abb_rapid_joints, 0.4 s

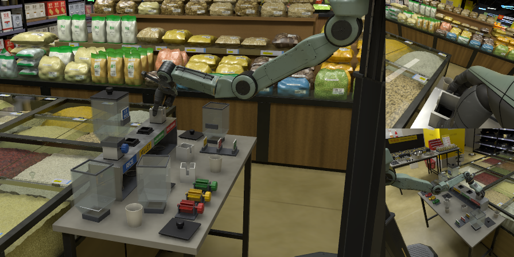R joints 40 51 50 -36 -79 91, 613 -594 912, 28 -20 -94, -56 -83 1, 54, tips 19 18 149, 31 90 150, 8 91 150, -14 52 67. Torso joints 604. Base. Camera 1031 1436 1512, -26 -91 -32, -96 28 -1
MoveAbsJ [39.8,50.7,50.4,-36.2,-79.2,90.9], vmax, fine, tool0;
g_MoveTo 53.7;
Set_thumb [19.3,17.8,148.9];
Set_index [30.9,90.4,150.3];
Set_middle [8.3,90.8,150.0];
Set_ring [-13.9,52.2,67.3];
Set_torso [603.5];
Set_base [0.0,0.0,0.0];

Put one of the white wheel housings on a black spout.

MoveAbsJ [39.8,50.6,50.2,-36.2,-79.1,91.0], vmax, fine, tool0;
g_MoveTo 56.6;
Set_thumb [18.5,16.8,148.8];
Set_index [31.0,92.6,150.3];
Set_middle [8.3,92.9,150.0];
Set_ring [-13.8,52.3,67.3];
